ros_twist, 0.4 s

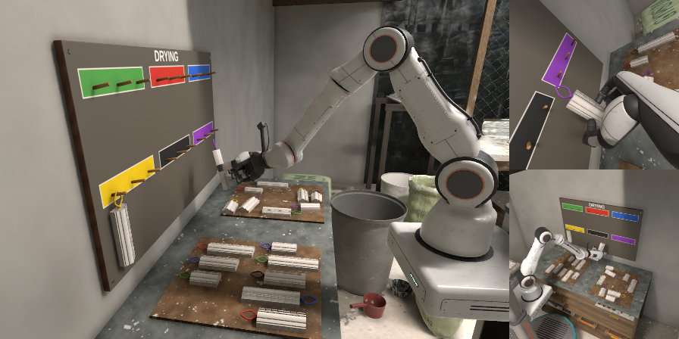R 734 -350 1006, 95 12 -28, 2 -95 -33, 25, tips 24 34 154, 24 98 156, 9 64 89, -15 61 80, -31 59 72. Base. Camera 490 741 1382, 9 -94 -32, -100 -9 -1

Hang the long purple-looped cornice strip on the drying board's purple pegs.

twist: {linear: {x: 0.054, y: -0.186, z: 0.024}, angular: {x: -0.49, y: -0.43, z: -0.27}}
gripper: {position: 0.010}
thumb: {thumb_x: 0.000, thumb_y: 0.000, thumb_z: 0.000}
index: {index_x: 0.000, index_y: 0.000, index_z: 0.000}
middle: {middle_x: 0.000, middle_y: 0.000, middle_z: 0.000}
ring: {ring_x: 0.000, ring_y: 0.000, ring_z: 0.000}
little: {little_x: 0.000, little_y: 0.000, little_z: 0.000}
cmd_vel: {linear: {x: 0.000, y: 0.000}, angular: {z: 0.000}}
